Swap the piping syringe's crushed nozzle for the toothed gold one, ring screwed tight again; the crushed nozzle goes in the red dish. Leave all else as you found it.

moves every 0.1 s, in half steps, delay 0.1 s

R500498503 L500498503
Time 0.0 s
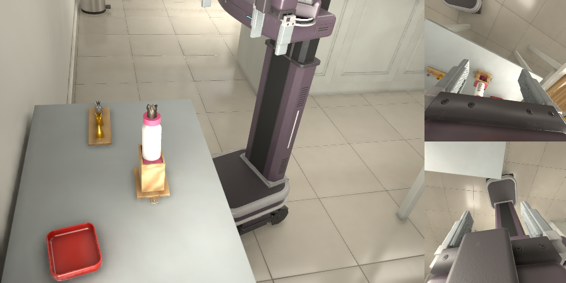C536 R500599564500600499450501586094e520508621 L543597487499600500550501414094e568505543

B501502500
B502507500
B503515499
B505523499
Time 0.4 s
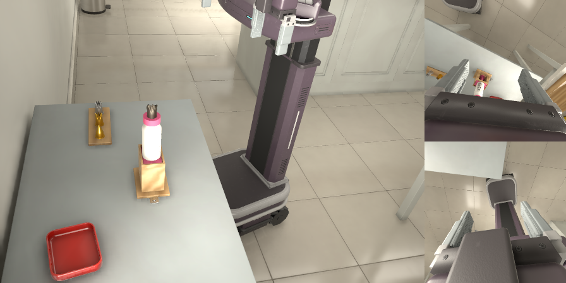C536 R500599563500600499450501586094e521508620 L543597486499600500550500414094e568506541

B508531499
B510537499
B511543499
B512548499
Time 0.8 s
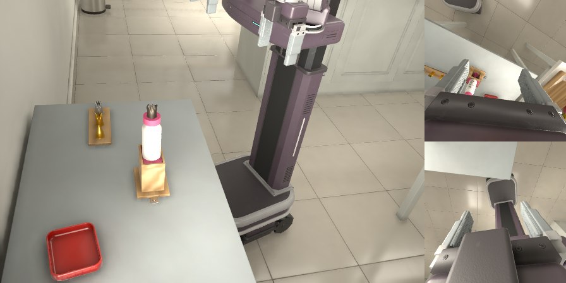C536 R504599546500600499450501587094e526508603 L547597469499600500550501413094e573506524

B513554498
B514558498
B515561498
B516564498
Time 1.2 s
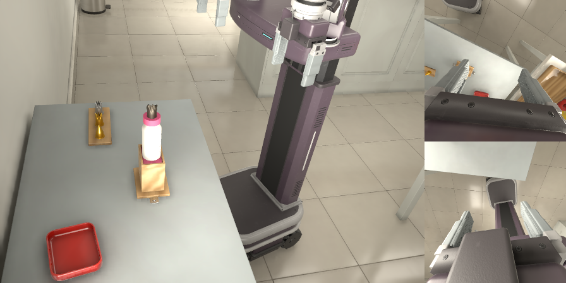C536 R510599525500600499450501587094e531508585 L553597448499600500550501413094e577506506

B516566498
B517566498
B517566498
B516566498
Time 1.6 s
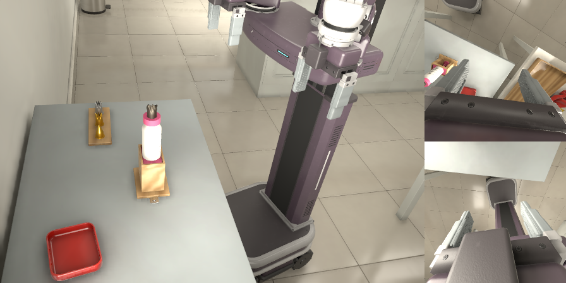C536 R519599493500600499451501587094e541508550 L561597415499600500549501413094e587506470

B516565498
B515562498
B514558499
B513554499
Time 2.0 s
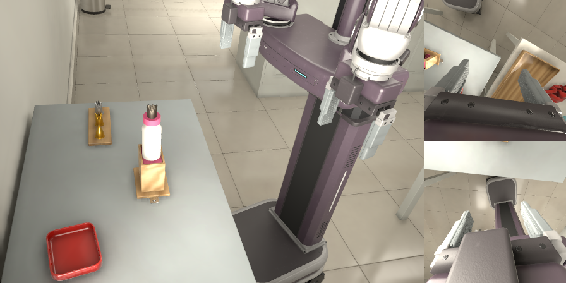C536 R525599469500600500451500587094e546508529 L567597391499600501549501413094e592506450

B513549499
B511543498
B509537499
B508530499
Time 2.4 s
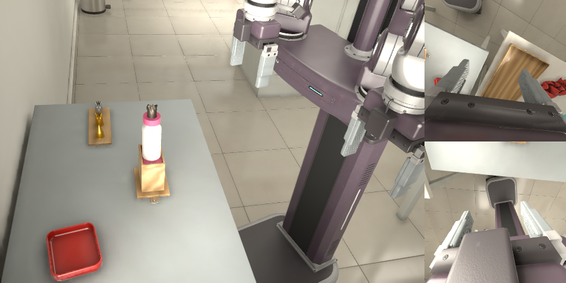C536 R530599449500600500452500588094e552508508 L572597371499600501548501412094e598505428

R502498507 L502496507 B506523499
B504516499
B502509500
B504503500
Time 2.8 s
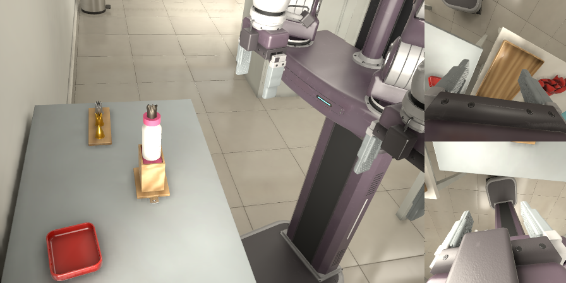C536 R533599440500600500452500588094e555508497 L574597362499600501548501412094e600505417

B513501500
B527501500
B540503499
B549504499
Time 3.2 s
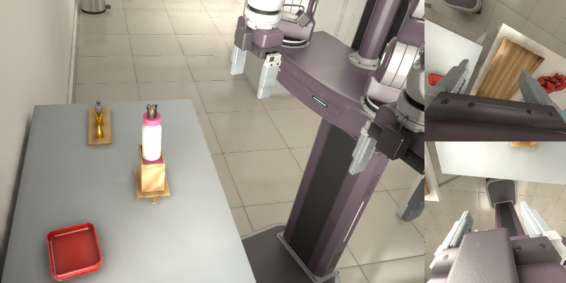C536 R528598437500600499452501588094e550508493 L569596359498600500548501412094e596505414

B555505499
B557504499
B554504499
B547504499
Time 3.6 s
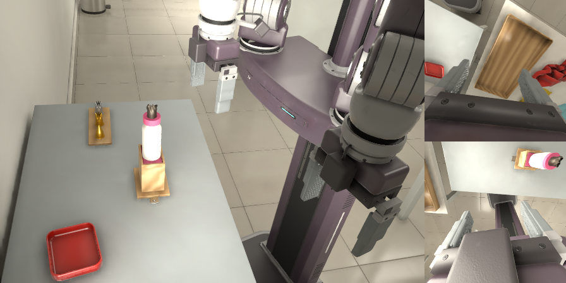C536 R505599422500600500452500588094e531508481 L546597344499600501548501412094e576506401

B537503499
B524502500
B511501500
hold
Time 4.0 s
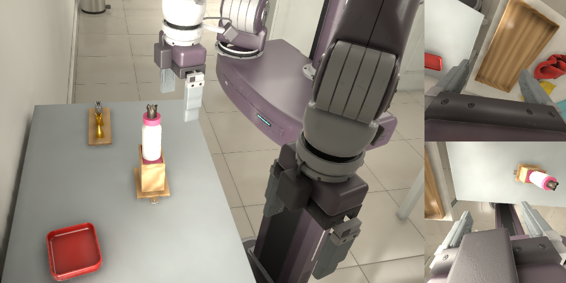C536 R493599415501600500452501588094e517508472 L534597337499600501548501412094e562505392

hold
hold
hold
hold
